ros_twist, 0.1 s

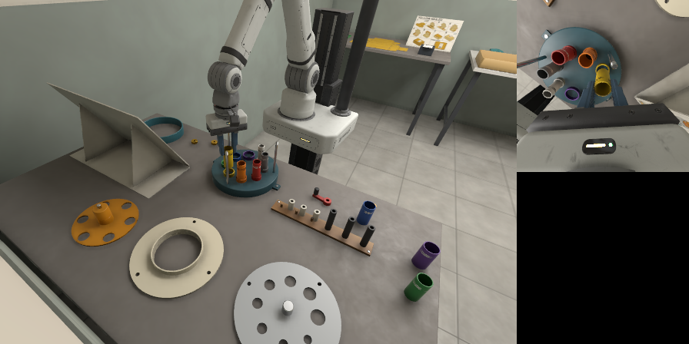R 510 6 131, 0 0 -100, 88 -48 0, 29. Base. Camera 989 458 578, -64 -44 -63, -60 80 5

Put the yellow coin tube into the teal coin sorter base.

twist: {linear: {x: 0.001, y: 0.002, z: -0.043}, angular: {x: 0.00, y: 0.00, z: 0.00}}
gripper: {position: 0.000}
cmd_vel: {linear: {x: 0.000, y: 0.000}, angular: {z: 0.00}}
